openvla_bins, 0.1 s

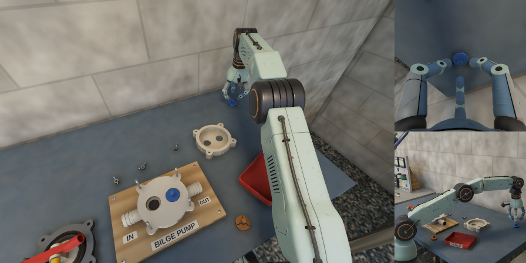R 171 -172 830, 0 65 76, -83 -43 36, 41, tips 0 -28 147, 25 14 147, -25 14 147. Base. Camera 546, 0 -68 -73

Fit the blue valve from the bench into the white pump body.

128 133 134 128 128 128 33 128 131 128 126 127 128 129 127 128 128 128 128
